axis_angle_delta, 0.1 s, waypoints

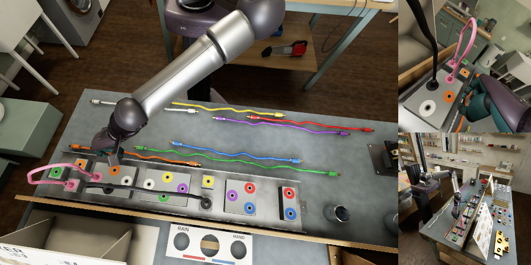R 619 -189 937, 16 1 -99, 8 -100 0, 3, tips 16 34 123, 17 60 124, 6 44 73, -10 41 65, -21 39 59. Base. Camera 754 101 1506, -41 -5 -91, -13 99 1

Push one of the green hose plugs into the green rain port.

position: -0.9 0.8 0.0; rotation: -0.11 0.55 0.83 18.1; gripper: 0.5; thumb: -0.1 -0.6 0.2; index: -0.2 0.6 0.1; middle: 0.0 0.0 0.1; ring: 0.0 -0.1 0.1; little: 0.0 0.0 0.0
base: 0.0 -0.1 0.0
